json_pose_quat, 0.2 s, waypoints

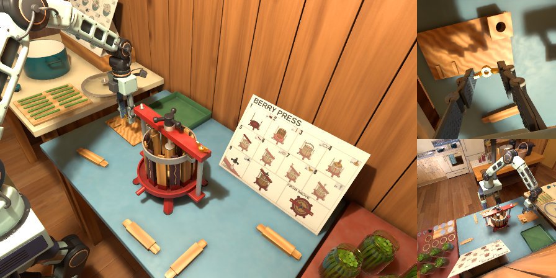R 540 236 108, -2 -1 -100, 4 -100 1, 42. Base. Camera 79 -570 787, 58 48 -66, 68 -73 7
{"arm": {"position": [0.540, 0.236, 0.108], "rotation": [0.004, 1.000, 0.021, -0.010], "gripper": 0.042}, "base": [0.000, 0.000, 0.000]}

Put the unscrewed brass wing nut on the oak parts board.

{"arm": {"position": [0.542, 0.252, 0.070], "rotation": [0.000, 1.000, 0.000, -0.007], "gripper": 0.030}}
